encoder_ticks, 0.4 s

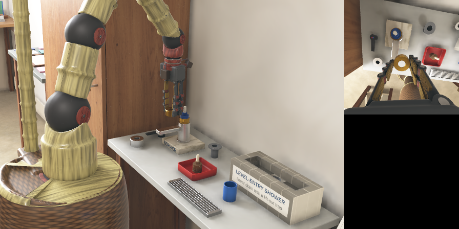R joints -25 21 6 107 0 45 -166, 530 237 190, 1 0 -100, 19 -98 0, 47. Torso joints 231. Base. Camera -379 -1190 810, 50 79 -36, 85 -53 3
1759,2292,2116,3266,2046,2556,163,47,231,0,0,2048

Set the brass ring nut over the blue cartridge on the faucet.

1766,2376,2081,3124,2048,2644,149,39,231,0,0,2048
